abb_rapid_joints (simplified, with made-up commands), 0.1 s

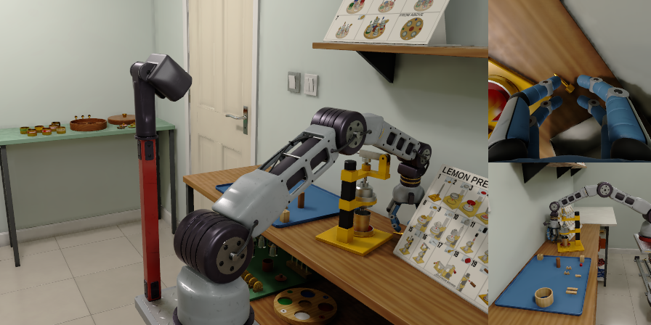R joints -10 58 56 6 59 46, 1062 159 862, 12 12 -99, 78 -63 2, 23, tips 18 -20 146, 18 20 147, -18 20 147, -18 -20 147. Torso joints 346. Base. Camera -96 -810 1449, 48 83 -26, 87 -50 1
MoveAbsJ [-10.1,57.5,55.5,6.4,59.3,45.9], v10, fine, tool0;
g_MoveTo 23.3;
Set_thumb [18.1,-19.7,146.3];
Set_index [18.4,19.6,146.8];
Set_middle [-18.4,19.9,146.9];
Set_ring [-18.4,-20.0,146.6];
Set_torso [346.0];
Set_base [0.0,0.0,0.0];

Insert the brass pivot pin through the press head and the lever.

MoveAbsJ [-10.3,58.4,53.6,5.4,61.7,39.0], v80, fine, tool0;
g_MoveTo 23.0;
Set_thumb [18.1,-19.8,146.3];
Set_index [18.4,19.7,146.7];
Set_middle [-18.4,20.1,146.8];
Set_ring [-18.4,-20.4,146.8];
Set_base [0.0,-0.2,0.0];
